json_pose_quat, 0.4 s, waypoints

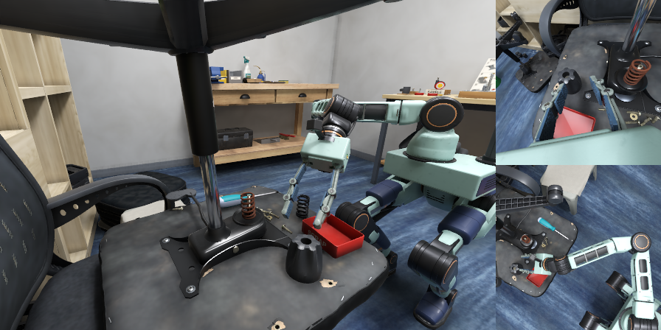R 639 68 634, 66 35 -66, 49 -87 2, 55. Base. Camera 942 390 886, -45 -83 -33, -88 47 0
{"arm": {"position": [0.639, 0.068, 0.634], "rotation": [0.093, -0.882, -0.233, -0.399], "gripper": 0.055}, "base": [0.000, 0.000, 0.000]}

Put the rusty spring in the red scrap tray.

{"arm": {"position": [0.660, -0.054, 0.665], "rotation": [0.066, -0.883, -0.148, -0.441]}}
